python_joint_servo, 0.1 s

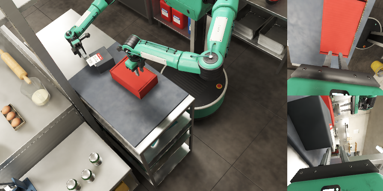R joints 36 43 -40 66 -36 70 -8, 667 -275 973, 20 98 -5, 1 5 100, 30. L joints 89 31 -93 105 88 -88 -13, 550 93 1047, 0 1 -100, -100 -6 0, 22. Torso joints 724. Base. Camera 987 808 2161, -27 -45 -85, -72 68 -14
right.servo_j([0.631, 0.758, -0.692, 1.157, -0.623, 1.219, -0.138])
right.gripper.move(0.030)
left.servo_j([1.552, 0.545, -1.616, 1.829, 1.536, -1.534, -0.222])
left.gripper.move(0.022)
torso.move(0.724)
base.move(0.000, 0.000, 0.000)

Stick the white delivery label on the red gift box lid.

right.servo_j([0.636, 0.739, -0.702, 1.171, -0.636, 1.189, -0.128])
